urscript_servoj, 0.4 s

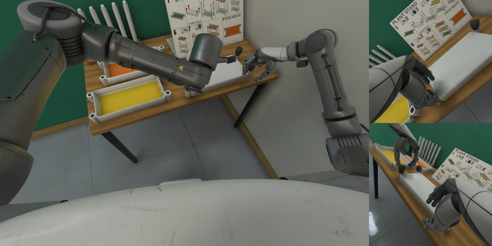R joints 18 45 2 109 79 -81 -17, 589 -342 98, -3 26 -96, 70 69 16, 40, tips 14 23 134, 26 78 136, 6 79 135, -11 44 71. L joints 85 21 -92 108 46 -89 119, 585 -105 109, 1 -1 -100, -99 -13 0, 39, tips 14 -23 134, 25 -79 136, 7 -78 136, -11 -43 72. Torso joints 528. Base. Head -6 61. Camera 120 -9 588, 47 -5 -88, -10 -100 0
servoj([0.3059, 0.7800, 0.0420, 1.8966, 1.3821, -1.4181, -0.2915]) # right
rq_move(158) # right
set_thumb([0.014, 0.023, 0.134]) # right
set_index([0.026, 0.078, 0.136]) # right
set_middle([0.006, 0.079, 0.135]) # right
set_ring([-0.011, 0.044, 0.071]) # right
servoj([1.4854, 0.3643, -1.6012, 1.8864, 0.7998, -1.5504, 2.0690]) # left
rq_move(160) # left
set_thumb([0.014, -0.023, 0.134]) # left
set_index([0.025, -0.079, 0.136]) # left
set_middle([0.007, -0.078, 0.136]) # left
set_ring([-0.011, -0.043, 0.072]) # left
set_torso([0.528])
set_base([0.000, 0.000, 0.0000])
set_head([-0.0989, 1.0696])

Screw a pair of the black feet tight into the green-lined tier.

servoj([0.5242, 0.8040, -0.1110, 1.6679, 1.2324, -1.4463, -0.4192]) # right
servoj([1.4552, 0.3959, -1.5895, 1.9136, 0.8310, -1.6545, 2.1786]) # left
rq_move(159) # left
set_index([0.026, -0.078, 0.136]) # left
set_ring([-0.011, -0.044, 0.071]) # left
